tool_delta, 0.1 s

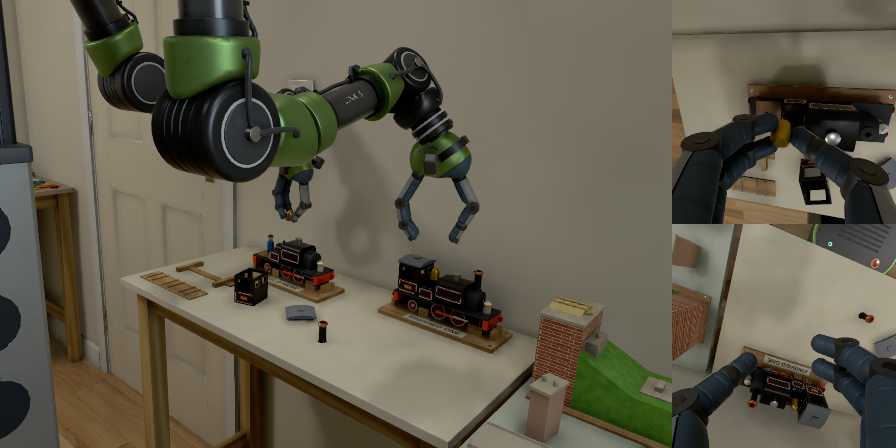R 161 217 813, 0 100 0, -96 0 27, 46, tips 0 -32 145, 12 31 147, -12 31 147. L -93 296 1212, -11 98 15, 69 18 -70, 9, tips 0 13 145, 12 -13 146, -12 -12 146. Base. Camera 452, 1 25 97, 100 -4 0

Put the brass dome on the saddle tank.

R500500500500500500499t500501500i500500500m500500500 L494501504497492460491t500495497i500504499m500504499 B500500500
